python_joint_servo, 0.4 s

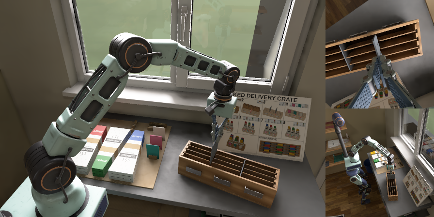R joints 40 41 -12 76 8 64 -38, 428 -433 220, 0 0 -100, 26 96 0, 2. Torso joints 382. Base. Camera -342 -384 846, 82 18 -55, 21 -98 -1
arm.servo_j([0.702, 0.721, -0.203, 1.324, 0.148, 1.115, -0.655])
arm.gripper.move(0.002)
torso.move(0.382)
base.move(0.000, 0.000, 0.000)

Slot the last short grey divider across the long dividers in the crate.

arm.servo_j([0.705, 0.751, -0.197, 1.355, 0.154, 1.052, -0.659])
arm.gripper.move(0.000)
